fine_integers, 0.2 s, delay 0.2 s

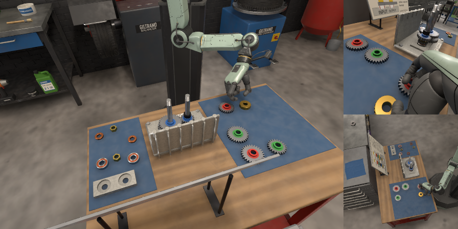R 324 363 48, 29 29 -91, 71 -71 0, 24, tips 22 26 129, 22 87 131, 8 52 89, -13 48 79. Base. Camera 1082 241 666, -68 -20 -70, -23 97 -6
32439,36302,4833,-27022,-11181,-5754,2425,2221,2611,12859,2227,8667,13074,820,5226,8931,-1346,4847,7941,0,0,0

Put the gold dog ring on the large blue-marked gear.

31381,38047,4605,-26615,-11678,-5626,2410,2228,2630,12860,2243,8726,13006,822,5237,8895,-1344,4837,7918,-3,-2,1
